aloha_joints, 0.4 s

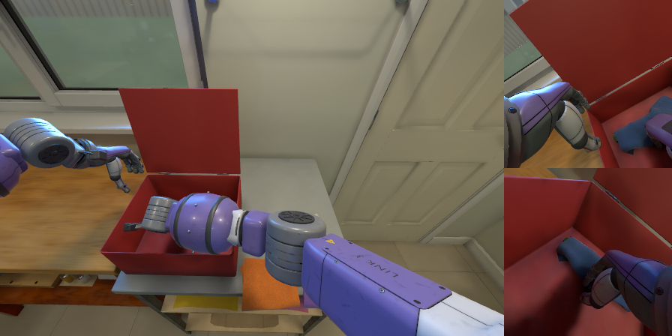R joints 60 -18 -87 55 25 -73 77, 405 221 876, -15 0 -99, 99 8 -14, 14, tips 15 32 125, 21 61 126, 4 61 125, -12 62 122. L joints 76 76 -76 105 65 -51 38, 472 340 1056, 0 -8 -100, -100 1 0, 60, tips 15 -10 124, 21 -85 126, 4 -84 125, -13 -85 121. Torso joints 540. Base. Head 0 42. Camera 86 0 1442, 74 0 -67, 0 -100 0
[1.321, 1.319, -1.335, 1.839, 1.139, -0.884, 0.660, 0.62, 0.015, -0.010, 0.124, 0.021, -0.085, 0.126, 0.004, -0.084, 0.125, -0.013, -0.085, 0.121, 1.056, -0.311, -1.521, 0.968, 0.440, -1.274, 1.341, 0.15, 0.015, 0.032, 0.125, 0.021, 0.061, 0.126, 0.004, 0.061, 0.125, -0.012, 0.062, 0.122, 0.540, 0.000, 0.000, 0.000, -0.001, 0.731]

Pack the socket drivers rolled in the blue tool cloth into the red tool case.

[1.321, 1.319, -1.335, 1.838, 1.140, -0.883, 0.659, 0.62, 0.015, -0.009, 0.124, 0.021, -0.084, 0.126, 0.004, -0.084, 0.125, -0.013, -0.085, 0.121, 1.061, -0.322, -1.518, 0.917, 0.426, -1.229, 1.330, 0.15, 0.015, 0.032, 0.125, 0.021, 0.061, 0.126, 0.004, 0.061, 0.125, -0.012, 0.062, 0.122, 0.540, 0.000, 0.000, 0.000, -0.001, 0.731]
